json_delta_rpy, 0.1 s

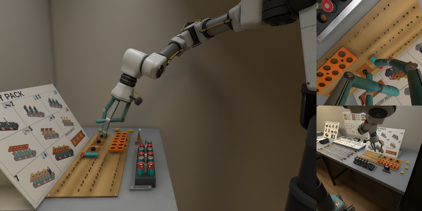R 542 -327 100, 34 3 -94, 89 32 33, 49, tips 0 53 154, 17 10 199, -17 10 199. Base. Camera 405 304 351, -8 -98 -21, -100 7 5

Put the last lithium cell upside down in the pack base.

{"arm": {"position": {"x": 6.8, "y": 0.3, "z": -12.6}, "rotation": {"roll": 1.3, "pitch": -1.1, "yaw": -3.3}}}
